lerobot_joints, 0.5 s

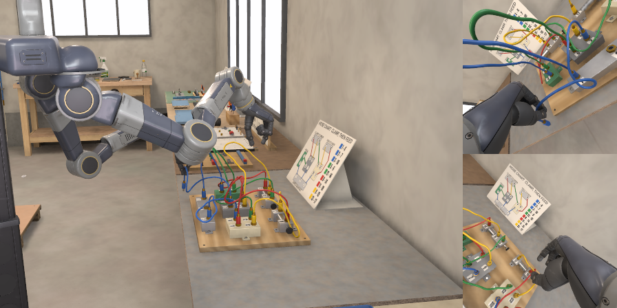R joints 18 68 -51 69 31 -83 40, 667 -123 1162, 1 7 -100, 99 -11 0, 14, tips 15 26 124, 15 67 125, 6 43 74, -10 40 66, -22 39 59. L joints 1 26 10 80 5 -68 -36, 593 256 981, 8 22 -97, -94 34 0, 0, tips 15 -42 125, 21 -50 126, 6 -45 63, -10 -43 56, -22 -41 51. Torso joints 741. Base. Camera -258 -1426 1524, 52 82 -25, 84 -54 -1
{"right_j1.pos": 17.8, "right_j2.pos": 67.8, "right_j3.pos": -51.4, "right_j4.pos": 69.1, "right_j5.pos": 31.2, "right_j6.pos": -82.7, "right_j7.pos": 39.7, "right_grip.pos": 14, "right_thumb_x.pos": 14.9, "right_thumb_y.pos": 26.5, "right_thumb_z.pos": 124.2, "right_index_x.pos": 15.3, "right_index_y.pos": 67.3, "right_index_z.pos": 125.2, "right_middle_x.pos": 6.1, "right_middle_y.pos": 43.2, "right_middle_z.pos": 74.2, "right_ring_x.pos": -9.5, "right_ring_y.pos": 40.0, "right_ring_z.pos": 66.1, "right_little_x.pos": -21.6, "right_little_y.pos": 38.7, "right_little_z.pos": 59.1, "left_j1.pos": 0.9, "left_j2.pos": 26.2, "left_j3.pos": 9.9, "left_j4.pos": 80.5, "left_j5.pos": 5.0, "left_j6.pos": -68.3, "left_j7.pos": -36.2, "left_grip.pos": 0, "left_thumb_x.pos": 14.7, "left_thumb_y.pos": -42.3, "left_thumb_z.pos": 125.3, "left_index_x.pos": 20.8, "left_index_y.pos": -50.0, "left_index_z.pos": 125.5, "left_middle_x.pos": 6.5, "left_middle_y.pos": -44.7, "left_middle_z.pos": 62.8, "left_ring_x.pos": -10.1, "left_ring_y.pos": -43.1, "left_ring_z.pos": 56.0, "left_little_x.pos": -21.7, "left_little_y.pos": -41.5, "left_little_z.pos": 51.1, "t1.pos": 741.5, "forward.pos": 0.0, "left.pos": 0.0, "turn_left.pos": 0.0}

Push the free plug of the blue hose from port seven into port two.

{"right_j1.pos": 17.9, "right_j2.pos": 67.7, "right_j3.pos": -51.4, "right_j4.pos": 69.2, "right_j5.pos": 31.2, "right_j6.pos": -82.8, "right_j7.pos": 39.7, "right_grip.pos": 15, "right_thumb_x.pos": 14.9, "right_thumb_y.pos": 25.9, "right_thumb_z.pos": 124.5, "right_index_x.pos": 15.1, "right_index_y.pos": 67.1, "right_index_z.pos": 125.1, "right_middle_x.pos": 5.7, "right_middle_y.pos": 43.4, "right_middle_z.pos": 73.5, "right_ring_x.pos": -9.6, "right_ring_y.pos": 40.2, "right_ring_z.pos": 65.5, "right_little_x.pos": -21.3, "right_little_y.pos": 38.9, "right_little_z.pos": 58.7, "left_j1.pos": 6.5, "left_j2.pos": 36.8, "left_j3.pos": 9.2, "left_j4.pos": 59.4, "left_j5.pos": 6.4, "left_j6.pos": -56.4, "left_j7.pos": -47.6, "left_grip.pos": 0, "left_thumb_x.pos": 16.5, "left_thumb_y.pos": -58.1, "left_thumb_z.pos": 119.8, "left_index_x.pos": 19.5, "left_index_y.pos": -36.0, "left_index_z.pos": 119.8, "left_middle_x.pos": 6.4, "left_middle_y.pos": -44.6, "left_middle_z.pos": 62.6, "left_ring_x.pos": -10.2, "left_ring_y.pos": -43.3, "left_ring_z.pos": 55.7, "left_little_x.pos": -21.1, "left_little_y.pos": -40.8, "left_little_z.pos": 51.2, "t1.pos": 741.5, "forward.pos": 0.0, "left.pos": 0.0, "turn_left.pos": 0.0}
